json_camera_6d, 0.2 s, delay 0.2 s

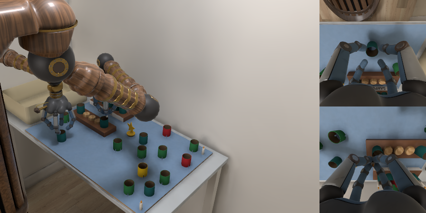R -281 25 1657, -7 86 51, -10 -51 85, 9, tips 0 -14 178, 14 0 178, 0 15 178, -14 0 178. L -510 104 1600, -7 86 50, -99 -1 -11, 56, tips 0 38 179, 38 0 179, 0 -38 179, -37 0 179. Base. Camera 1021, 7 -86 -50
{"right": {"position": [-0.281, 0.025, 1.657], "rotation": [-0.993, -0.012, -0.118, -0.096, -0.511, 0.854], "gripper": 0.009, "thumb": [0.000, -0.014, 0.178], "index": [0.014, 0.000, 0.178], "middle": [0.000, 0.015, 0.178], "ring": [-0.014, 0.000, 0.178]}, "left": {"position": [-0.510, 0.104, 1.600], "rotation": [0.092, 0.508, -0.857, -0.994, -0.011, -0.113], "gripper": 0.056, "thumb": [0.000, 0.038, 0.179], "index": [0.038, 0.000, 0.179], "middle": [0.000, -0.038, 0.179], "ring": [-0.037, 0.000, 0.179]}, "base": [0.000, 0.000, 0.000]}

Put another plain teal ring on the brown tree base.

{"right": {"position": [-0.282, 0.033, 1.661], "rotation": [-0.993, -0.021, -0.114, -0.084, -0.540, 0.838], "gripper": 0.000, "thumb": [0.000, -0.010, 0.175], "index": [0.010, 0.000, 0.175], "middle": [0.000, 0.008, 0.175], "ring": [-0.009, 0.000, 0.175]}, "left": {"position": [-0.508, 0.114, 1.606], "rotation": [0.092, 0.508, -0.856, -0.993, -0.011, -0.113], "gripper": 0.056, "thumb": [0.000, 0.037, 0.179], "index": [0.038, 0.000, 0.179], "middle": [0.000, -0.038, 0.179], "ring": [-0.037, 0.000, 0.179]}, "base": [0.000, 0.000, 0.000]}
